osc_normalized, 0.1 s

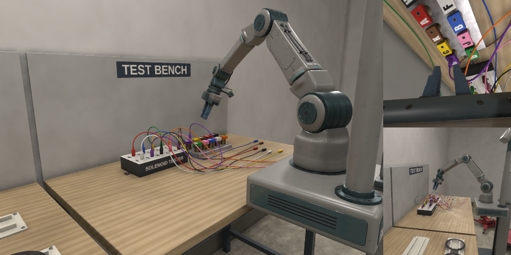R 652 -141 180, 27 26 -93, -89 44 -13, 20. Base. Camera -201 786 377, 70 -69 -20, -70 -71 -1

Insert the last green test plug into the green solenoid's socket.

[0.027, -0.107, 0.005, -0.095, -0.002, 0.045, 0.39, 0.000, 0.000, 0.000]
